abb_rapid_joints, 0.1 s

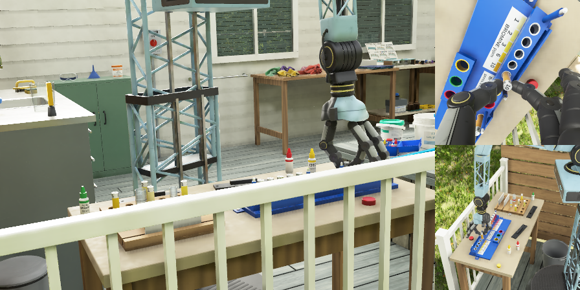R joints 3 71 0 104 18 1 -29, 643 -17 89, 6 1 -100, 99 15 6, 10, tips 0 -18 175, 30 100 175, 0 15 178, -30 100 175. Torso joints 880. Camera 1372 -1140 432, -72 66 -21, 68 73 -5
MoveAbsJ [2.5,71.0,0.5,104.4,18.3,1.2,-29.2], vmax, fine, tool0;
g_MoveTo 10.1;
Set_thumb [0.0,-18.1,175.3];
Set_index [30.3,99.6,174.6];
Set_middle [0.0,15.3,177.5];
Set_ring [-30.3,99.5,174.6];
Set_torso [880.0];

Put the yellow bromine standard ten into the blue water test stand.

MoveAbsJ [2.5,71.4,0.5,104.1,18.3,1.1,-29.2], vmax, fine, tool0;
g_MoveTo 9.0;
Set_thumb [0.0,-19.1,175.3];
Set_index [30.3,99.7,174.6];
Set_middle [0.0,16.3,177.5];
Set_ring [-30.3,99.7,174.6];
